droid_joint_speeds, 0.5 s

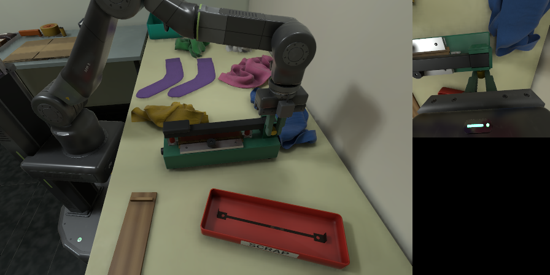R joints 1 52 46 -1 82 78, 719 -78 115, 0 -2 -100, 98 20 0, 16. Torso joints 329. Base. Camera 597 -527 529, -10 70 -71, 99 10 -4

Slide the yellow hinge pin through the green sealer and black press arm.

[-0.01, -0.01, 0.00, 0.01, 0.00, 0.01, 0.69, 0.000, 0.000, 0.000, 0.000]
